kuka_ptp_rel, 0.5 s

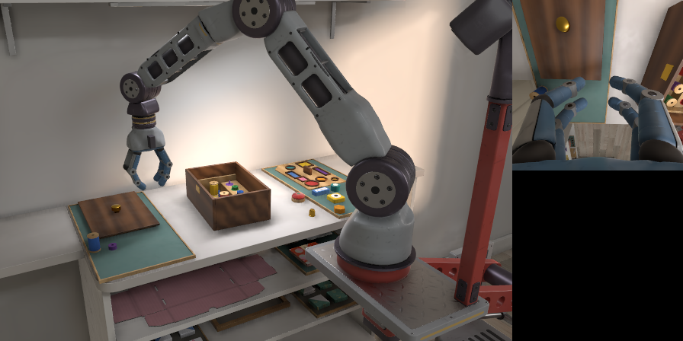R joints 52 34 91 0 55 123, 666 -473 137, -1 0 -100, -100 -8 1, 35, tips 18 -25 147, 18 25 147, -18 25 147, -18 -25 146. Torso joints 359. Base. Camera 953 686 601, -43 -83 -35, -89 46 0

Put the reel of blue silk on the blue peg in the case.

PTP_REL {A1 -10.99, A2 6.73, A3 -10.19, A4 -0.23, A5 3.24, A6 6.92}
GRIP(34.4)
